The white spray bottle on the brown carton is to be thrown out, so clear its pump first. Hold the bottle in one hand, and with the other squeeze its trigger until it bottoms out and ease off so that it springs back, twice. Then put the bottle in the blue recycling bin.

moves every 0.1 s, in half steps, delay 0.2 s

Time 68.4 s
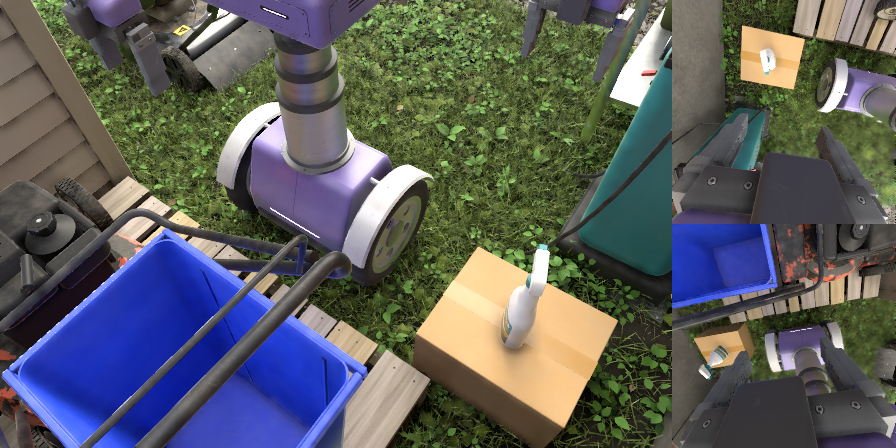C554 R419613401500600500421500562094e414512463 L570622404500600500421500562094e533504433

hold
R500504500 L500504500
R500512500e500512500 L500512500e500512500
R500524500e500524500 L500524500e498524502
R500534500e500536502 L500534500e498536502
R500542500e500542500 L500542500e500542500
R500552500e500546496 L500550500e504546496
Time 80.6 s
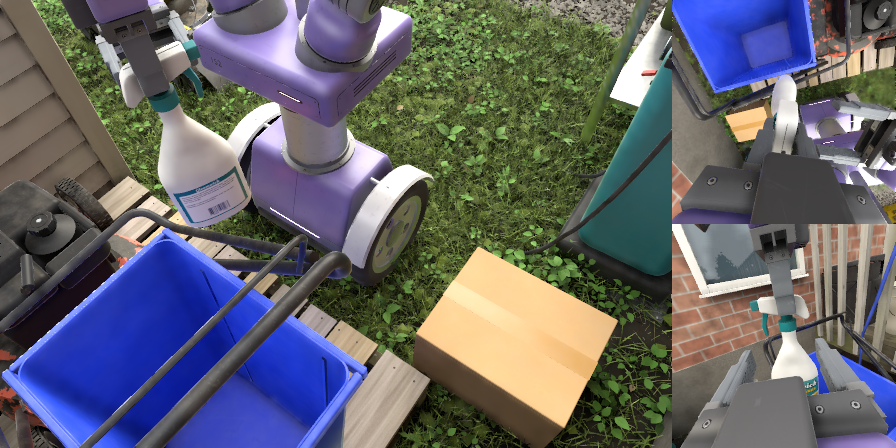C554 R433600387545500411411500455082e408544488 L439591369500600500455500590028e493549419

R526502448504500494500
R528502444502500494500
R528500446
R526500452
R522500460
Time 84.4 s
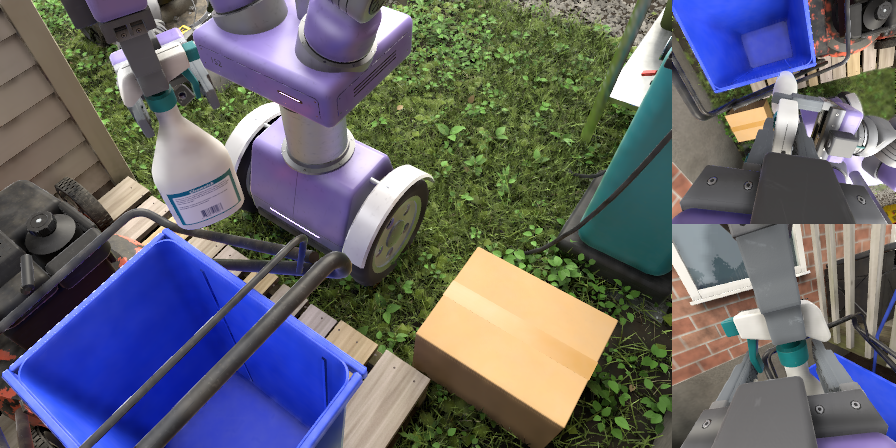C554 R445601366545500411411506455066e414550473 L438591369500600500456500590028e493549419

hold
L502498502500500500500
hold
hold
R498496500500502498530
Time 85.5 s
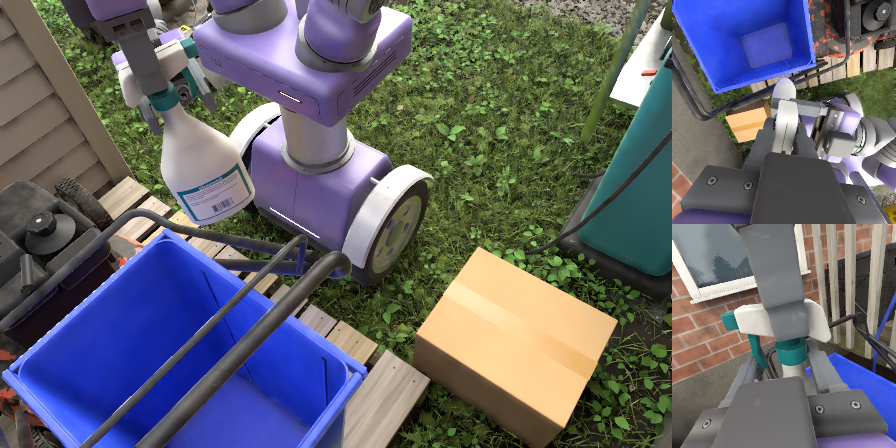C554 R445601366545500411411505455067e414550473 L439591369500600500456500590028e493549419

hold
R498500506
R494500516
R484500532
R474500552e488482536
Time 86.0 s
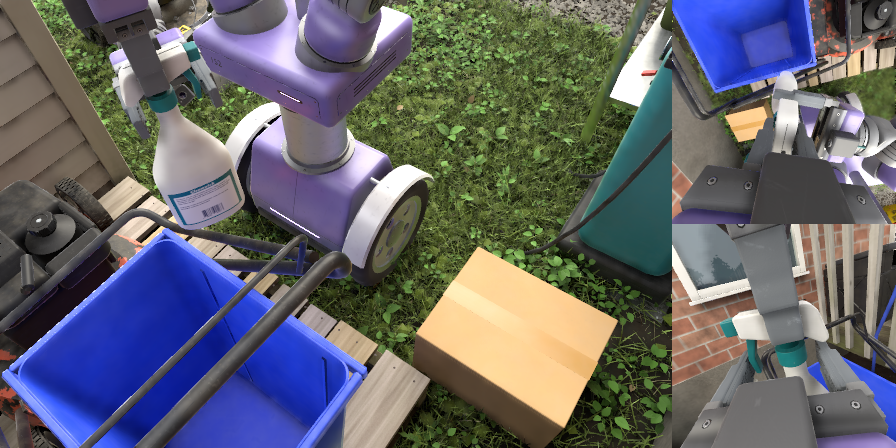C554 R444601366544500410411506456082e414550474 L439591369500600500455500589028e493549419

R462498564e482480546 L498496500
R452498568e474482550 L496498496
R446500556 L492506486500504500500
R450500536 L484516476498506500500
R462498518 L478528464498508500500
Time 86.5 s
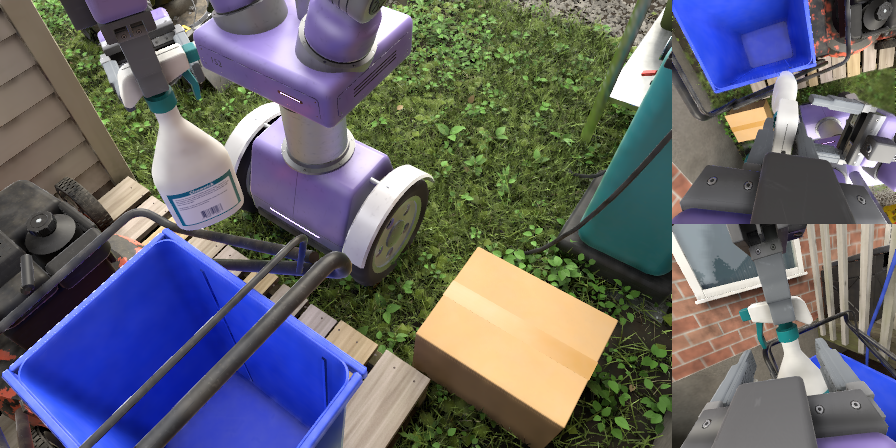C554 R435601380544500410410506456082e409545484 L439592369500600500455500589028e492549418

R476498506 L470536454500510500500
R488500500 L464546444500512500500
L462556438500514500500
L464564440498516500500
L468570446498516500500
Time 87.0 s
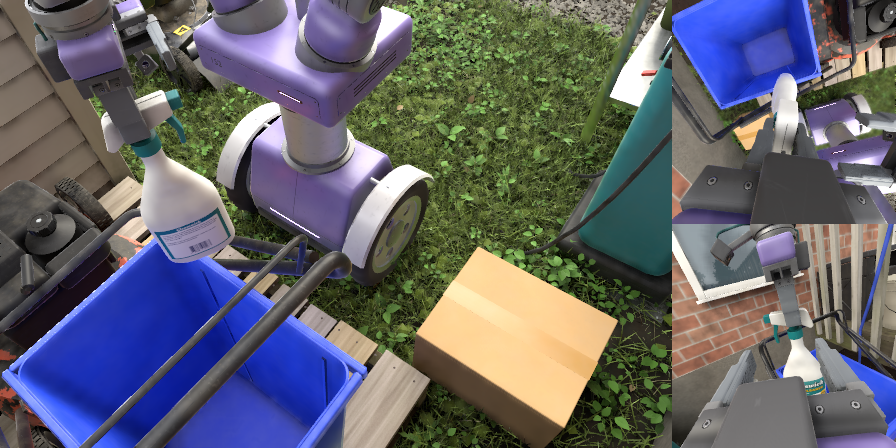C554 R426601385544500410411506456082e405545488 L430603356500600500464500593028e480560408

L474576452500516500500
L480584458500516498500
L484590464500516498500
R500498502 L488592470500516500500
L490592474500516500500
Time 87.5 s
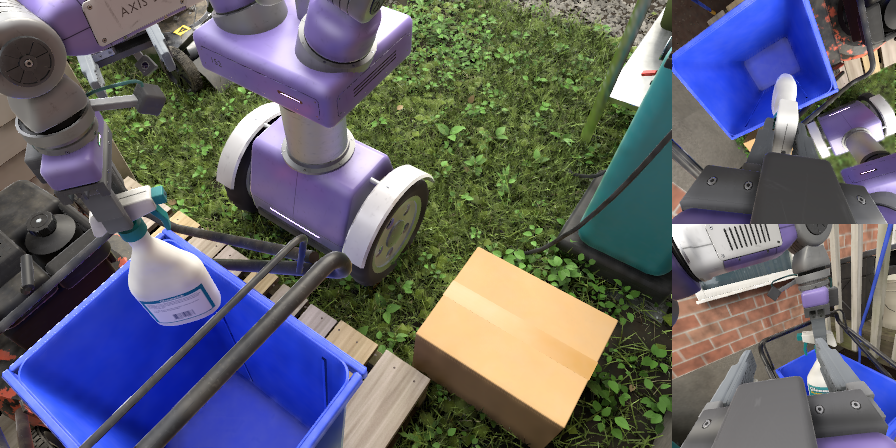C554 R426601385544500410411506456082e405545488 L423625342501600499479501598028e471576399

L492592476498514498500
L492592482500514498500
L494592488500516500500
L494590496500516500500
L496588502500514498500
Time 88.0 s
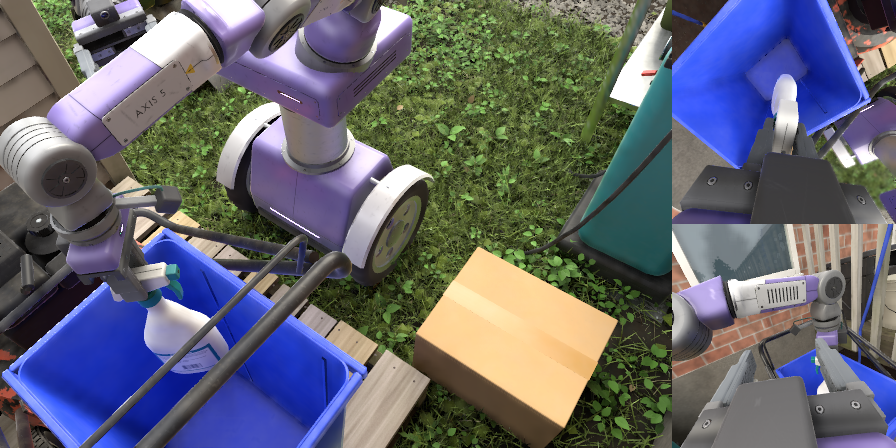C554 R426600385544500410411506456082e405545488 L420650335501600498492502600028e468587394

L496588510500514498500
L496588514500514500500
L496586516500514500500e500540486
L496586516500514498500
L498588516500514498500
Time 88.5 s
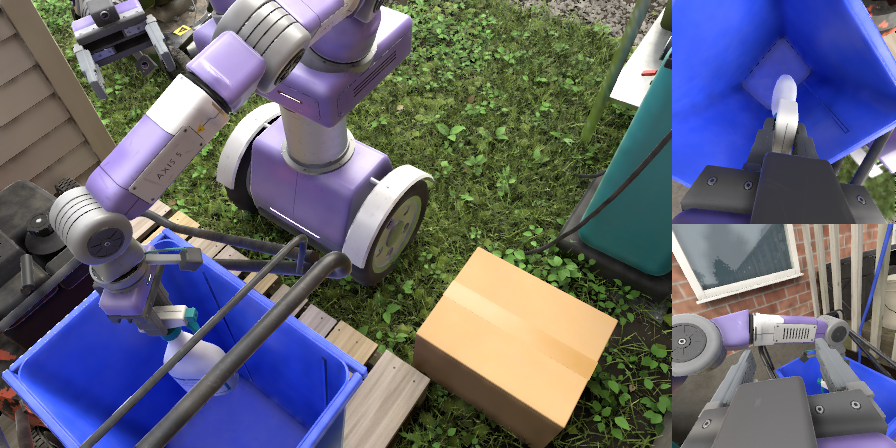C554 R426600385544500410411506456082e405545488 L419676336500600497507503600028e468597391

L498588516502514498500
L496588516502514498500
L496588516500514500500
L498586514498514500500
L498584514500514498500
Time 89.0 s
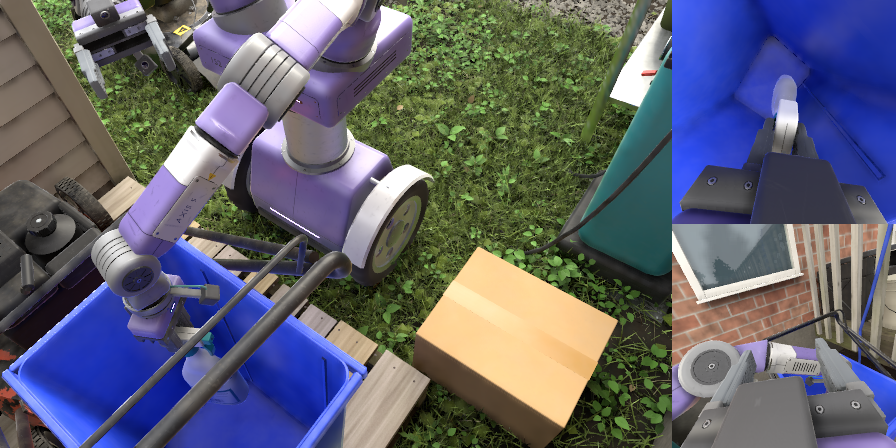C554 R426601385544500410411506456082e405545488 L417705341500600497522503598028e465614389

L496578514500512498500
L498572514500510500500
L498562510498508500500
L498552510498506498500
L498538508500504498500
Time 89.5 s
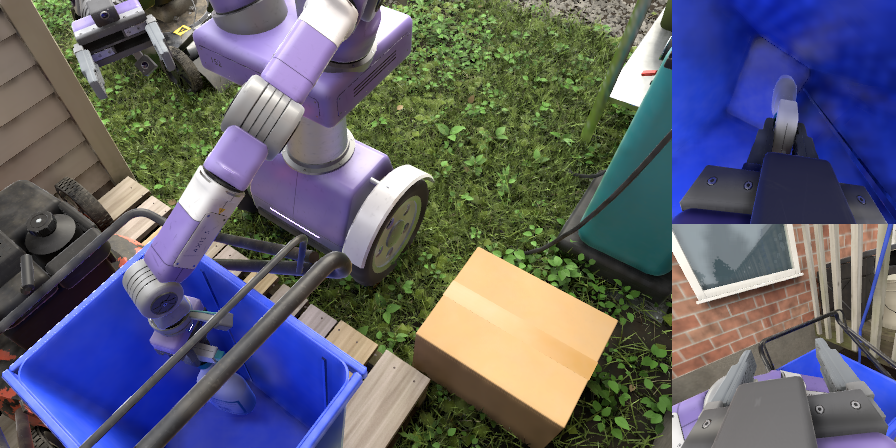C554 R426600385544500410411506456082e405545488 L417726344500600497532503595028e462629392

L498524504
L498514502
L498508500
hold
hold
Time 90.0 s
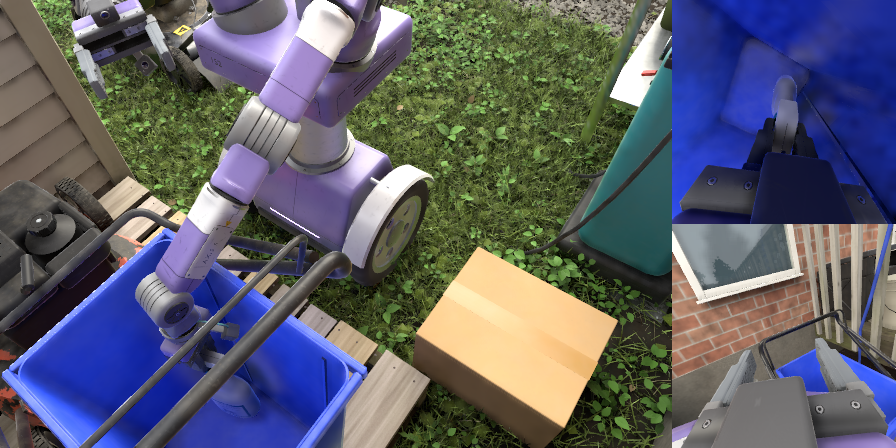C554 R426600385544500410411506456082e405545488 L416738346500600497535503594028e458642397

hold
hold
hold
L500500500500500500528
hold
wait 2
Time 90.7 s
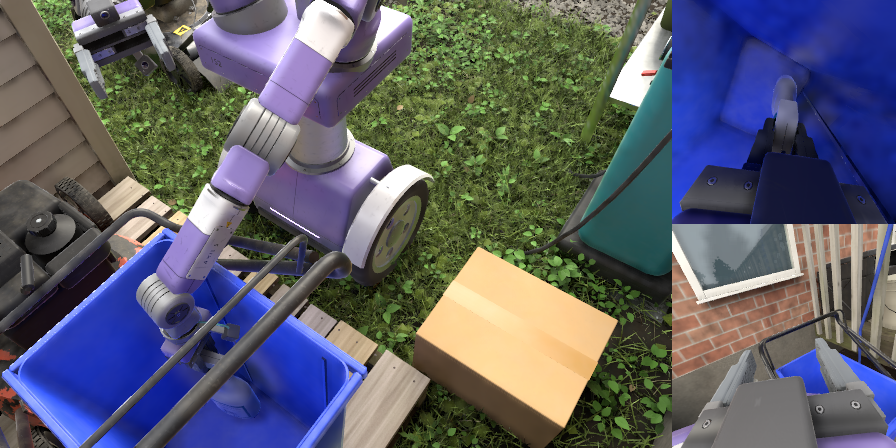C554 R426600385544500410411506456082e405545488 L416739346500600497535503594028e458643398

hold
hold
L500498500
L500490498
L502476496500498500500
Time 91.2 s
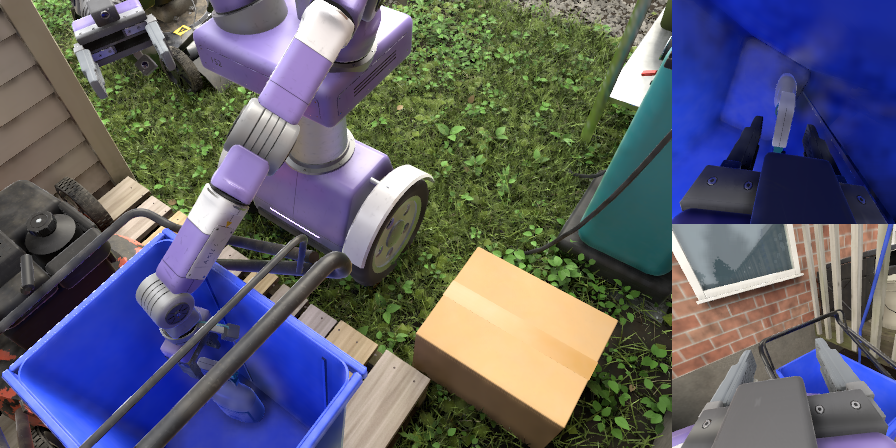C554 R426600385544500410411506456082e405545488 L416738346500600497535503594056e458643398

L502462494500496500500
L502446492500494500500
L502432490500494500500
L504422490500492500500
L504416490502490500500
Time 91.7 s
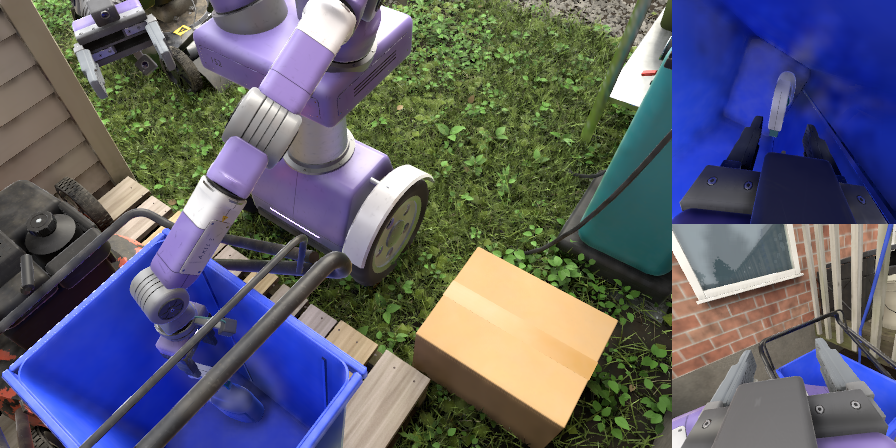C554 R426600385544500410411506456082e405545488 L417730345500600496533503594056e460633393

L504410488502488500500
L504406486502486500500
L504402486500484500500e520438494
L504402488500484500500e518442496
L506402486502486500500
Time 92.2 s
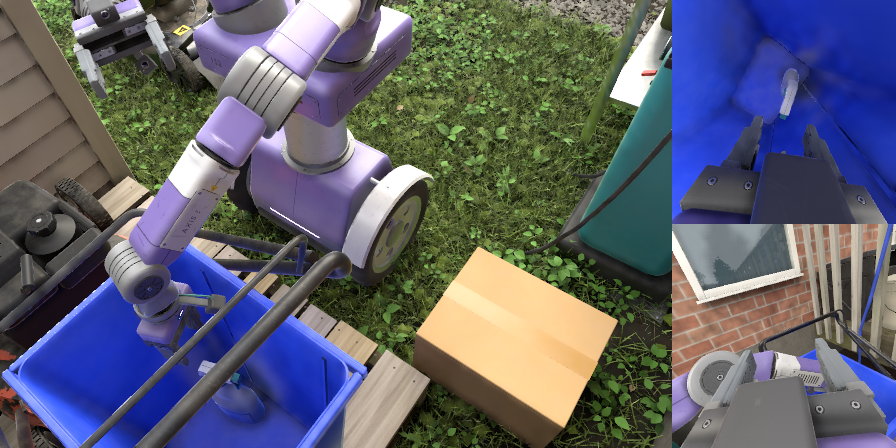C554 R426600385544500410411506456082e405545488 L418706341501600497523503597056e464613390

L504402488502486500500
L504402486500484500500
L502402486500484500500
L504410488502486500500
L504424490502490500500
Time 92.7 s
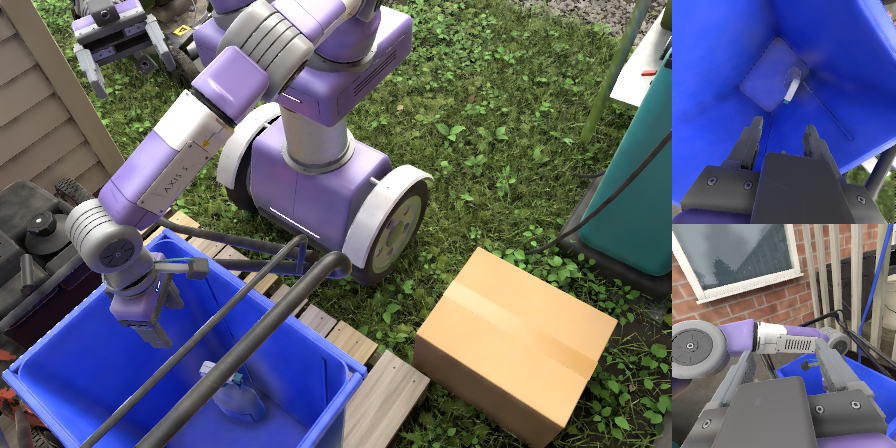C554 R426600385544500410411506456082e405545488 L419679338501600497508503600056e468598390

L502444492500492500500
L500462494500494500500
L502480498
hold
L500498500
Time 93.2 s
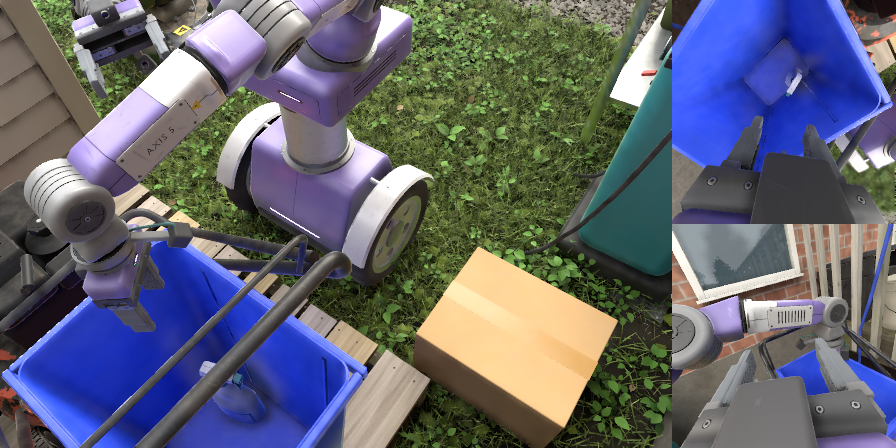C554 R426600385544500410411506456082e405545488 L420660335501600498498502600056e468591392

hold
hold
L500502500
hold
hold
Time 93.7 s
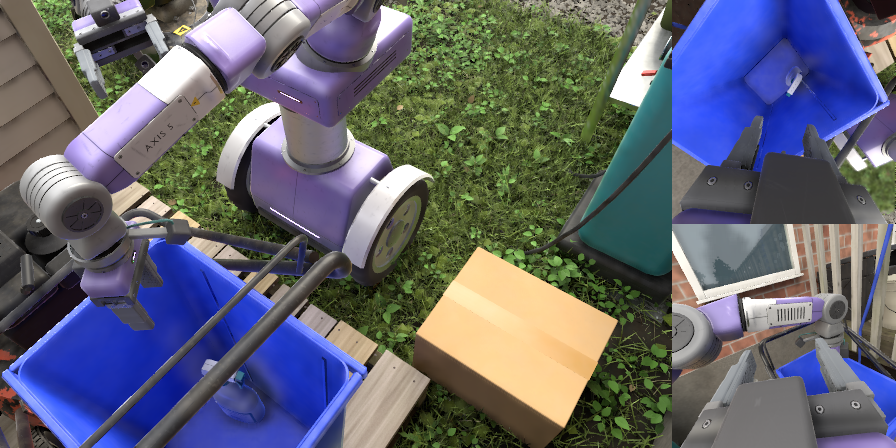C554 R426600385544500410411506456082e405545488 L420659335501600498498502600056e468591392

hold
hold
hold
hold
hold
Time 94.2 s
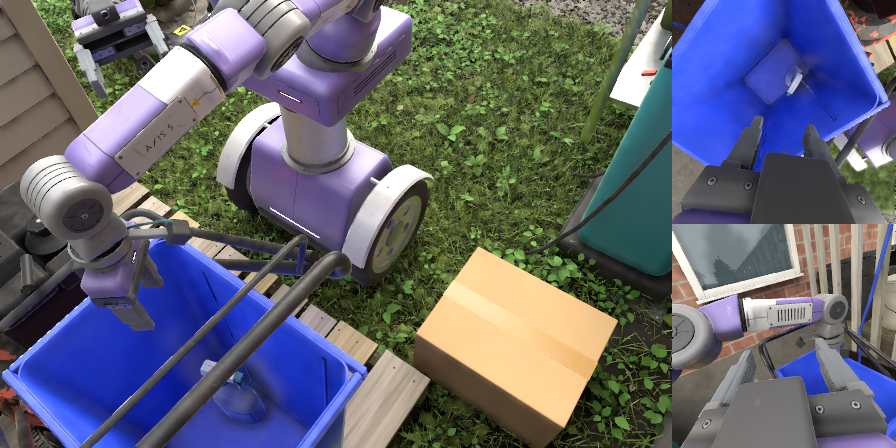C554 R426600385544500410411506456082e405545488 L420660335501600498498502600056e468591392

hold
hold
hold
hold
hold
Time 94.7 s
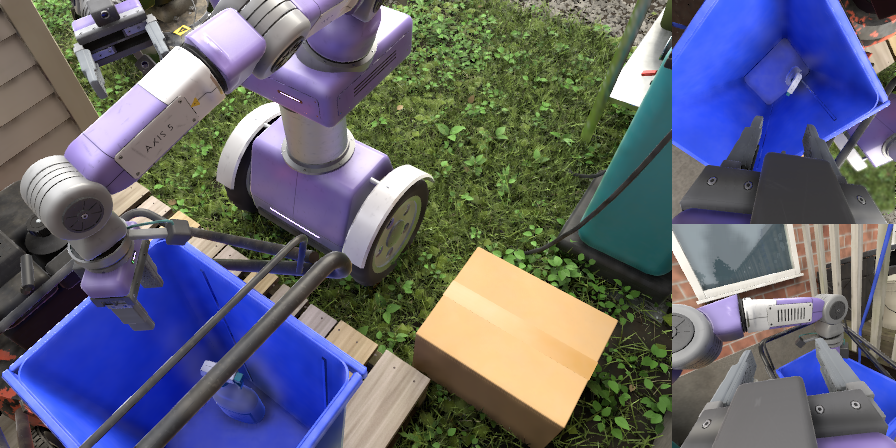C554 R426600385544500410411506456082e405545488 L420660335501600498498502600056e468591392

hold
hold
hold
hold
hold
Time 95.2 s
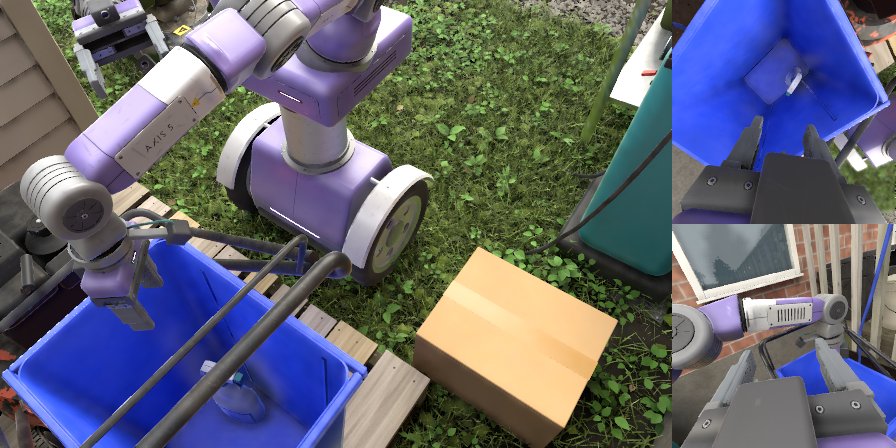C554 R426600385544500410411506456082e405545488 L420660335501600498498502600056e468591392

done
